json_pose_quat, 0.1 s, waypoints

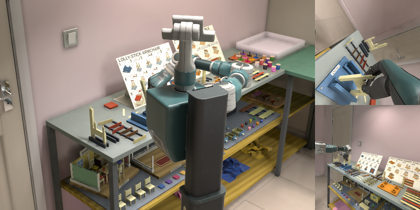R 603 -163 128, 38 18 -91, -32 95 5, 4, tips 15 37 125, 24 57 125, 6 54 125, -10 43 56, -22 41 51. Base. Camera -1165 732 1037, 80 -42 -43, -46 -89 1
{"arm": {"position": [0.603, -0.163, 0.128], "rotation": [0.205, -0.152, 0.965, 0.059], "gripper": 0.004, "thumb": [0.015, 0.037, 0.125], "index": [0.024, 0.057, 0.125], "middle": [0.006, 0.054, 0.125], "ring": [-0.010, 0.043, 0.056], "little": [-0.022, 0.041, 0.051]}, "base": [0.000, 0.000, 0.000]}

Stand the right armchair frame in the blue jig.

{"arm": {"position": [0.605, -0.165, 0.123], "rotation": [0.206, -0.156, 0.964, 0.059], "gripper": 0.000, "thumb": [0.017, 0.049, 0.121], "index": [0.023, 0.052, 0.124], "middle": [0.006, 0.048, 0.122], "little": [-0.021, 0.040, 0.052]}}
